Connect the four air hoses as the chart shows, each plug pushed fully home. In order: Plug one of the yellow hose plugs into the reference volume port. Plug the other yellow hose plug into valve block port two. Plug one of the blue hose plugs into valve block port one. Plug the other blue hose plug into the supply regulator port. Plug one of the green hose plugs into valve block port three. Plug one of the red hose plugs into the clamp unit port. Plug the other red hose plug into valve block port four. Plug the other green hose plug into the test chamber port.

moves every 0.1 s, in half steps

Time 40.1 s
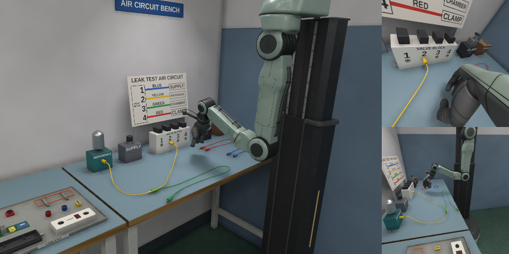C517 R509640607477596482508520598012t522534628i523579630m508553590r487549579e580610529

hold
R500500500
R500500500500500500500
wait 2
B498500497
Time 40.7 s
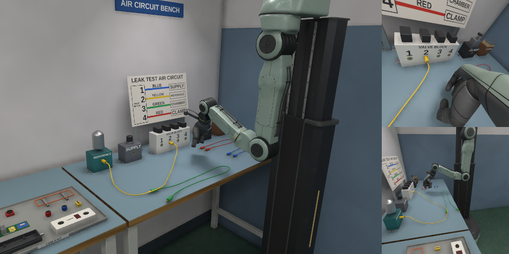C517 R509641606478596481505521598012t522534628i523579630m508553590r487549579e580610528

B494500487
B488500474
R504500502 B483501461
B478501451
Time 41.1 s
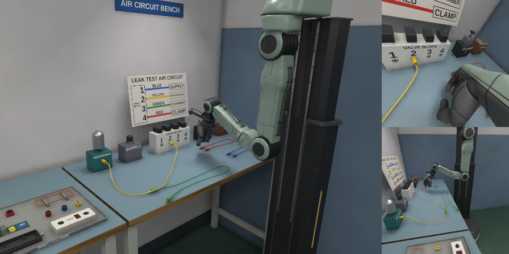C517 R519641614477596483513521597012t522534628i523579630m508553590r487549579e583610532

R504500502 B475501446
B474501444
B475501445
B477501450
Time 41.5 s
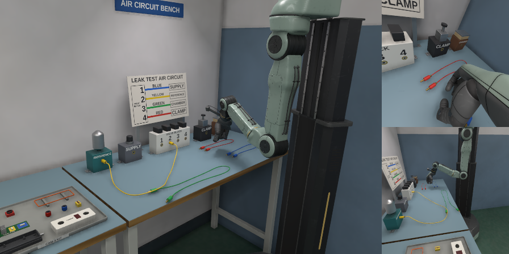C517 R544641631474596487529521594012t522534628i523579630m508553590r487549579e593610538

B480501458
B486501469
B492500482
R493500497
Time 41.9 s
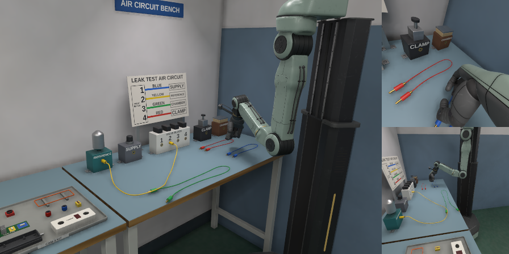C517 R560641639473596489538521590012t522534628i523579630m508553590r487549579e600610542

hold
R499500498
hold
hold
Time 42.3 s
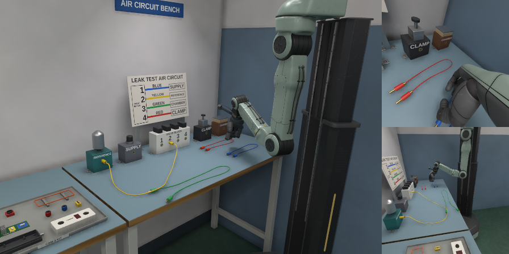C517 R559641639473596489538521590012t522534628i523579630m508553590r487549579e600610542

hold
hold
R500498500500488500500
R503496498502472499500
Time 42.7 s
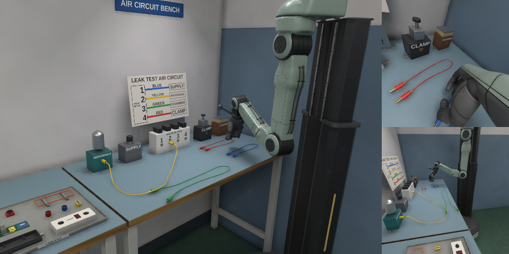C517 R559641639473596488534521592012t522534628i523579630m508553590r487549579e600610541

R509496492502454496500
R512498485502442496500
R514500481503436498500
R517502479503434498500
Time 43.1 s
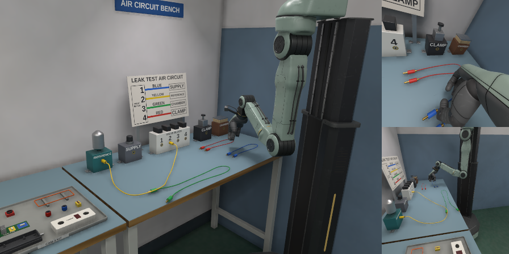C517 R562640635482597481495518598012t522534628i523579630m508553590r487549579e601610539

R520504477503434498500
R520504477503434498500
R520506477503434498500
R519510475503432498500
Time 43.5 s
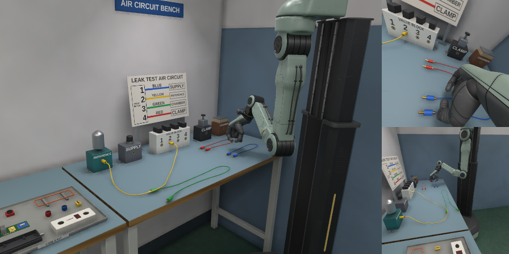C517 R567641630495597478448516584012t522534628i523579630m508553590r487549579e600610540

R519516475503432501500
R519522478503438501500
R515524483503448501500
R508524490502466499500
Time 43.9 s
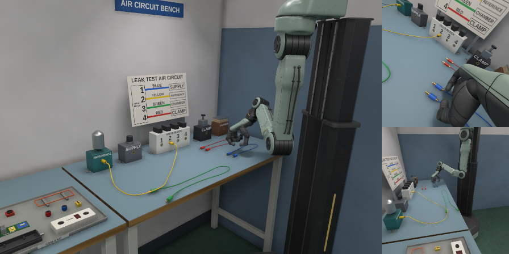C517 R571646625504598481415514552012t522534628i523579630m508553590r487549579e600610543

R504520495500484500500
R501510497
hold
hold
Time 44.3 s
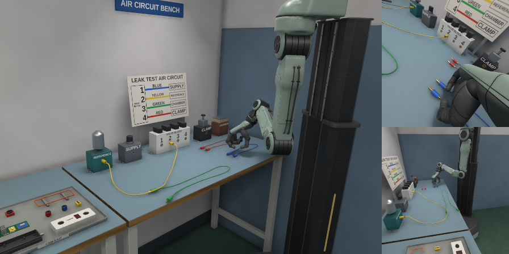C517 R572648625505598481412514545012t522534628i523579630m508553590r487549579e600610543

hold
hold
R496520486506500508500
R492536474509502518500
R492534477508502516500
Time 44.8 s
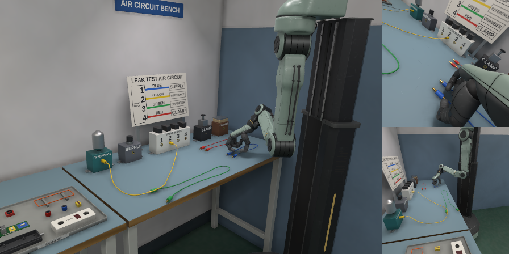C517 R570653621497599485412505547012t522534628i523579630m508553590r487549579e600610537

R496524486506500513500
R503516491504500507500
R511512491
R511512491
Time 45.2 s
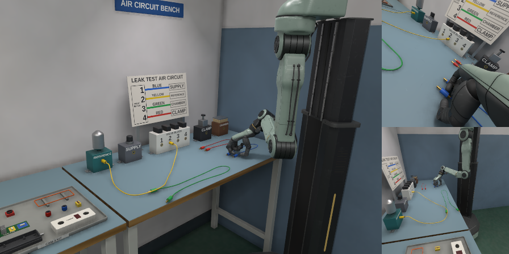C517 R571657619494599488412500547012t522534628i523579630m508553590r487549579e600610531

R509514492
R506510494
R502506499
hold
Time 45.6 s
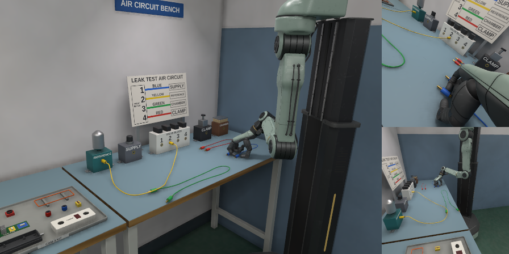C517 R572659619494599488412500547012t522534628i523579630m508553590r487549579e600610530

hold
hold
R501500502t500503500i500497500
Rt500504500i500496500
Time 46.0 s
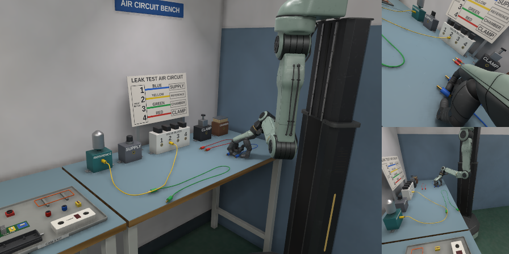C517 R572659619494599488412500547010t522536628i523578630m508553590r487549579e600610531

R501500502i501496500
Rt500502500i501496500
Rt500502500i500496500
Ri500496500
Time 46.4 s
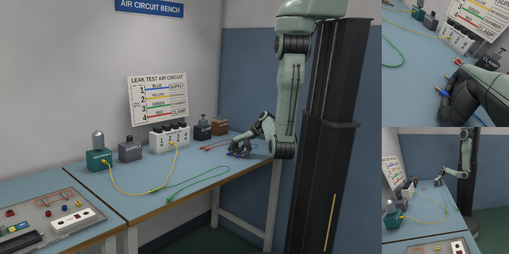C517 R572659619494599488412500547005t522539628i524573630m508553590r487549579e600610531

Rt500502500i500496500
Rt500502500i501495500
Rt500504498i501495498m500500499
R500502500t502516491i503485490m500500497r500500497
